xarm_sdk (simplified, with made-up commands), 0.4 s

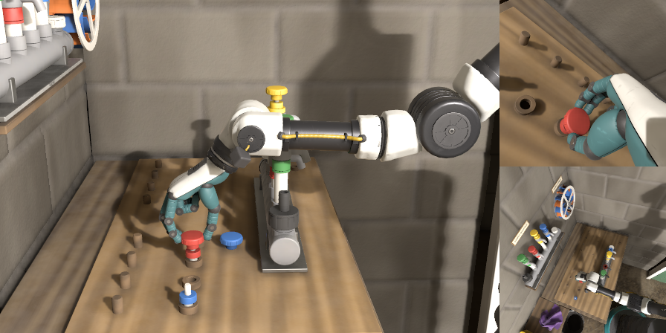R 634 -251 72, 0 0 -100, 100 0 0, 35, tips 15 21 124, 24 71 125, 6 71 125, -10 40 62, -21 39 57. Base. Camera 562 765 552, -3 -94 -33, -100 3 0
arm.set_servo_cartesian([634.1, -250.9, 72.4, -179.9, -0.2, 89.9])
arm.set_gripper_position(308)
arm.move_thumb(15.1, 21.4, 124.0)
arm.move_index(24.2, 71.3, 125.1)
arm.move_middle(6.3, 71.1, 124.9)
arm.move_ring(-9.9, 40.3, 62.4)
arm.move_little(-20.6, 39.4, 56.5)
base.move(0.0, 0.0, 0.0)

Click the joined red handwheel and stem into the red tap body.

arm.set_servo_cartesian([632.7, -252.6, 94.1, -179.9, -0.2, 89.9])
arm.set_gripper_position(179)
arm.move_thumb(16.4, 37.6, 120.4)
arm.move_index(23.0, 61.6, 123.3)
arm.move_middle(6.3, 62.2, 122.9)
arm.move_ring(-9.8, 40.7, 58.2)
arm.move_little(-20.6, 39.5, 54.2)
base.move(0.0, 0.1, 0.0)
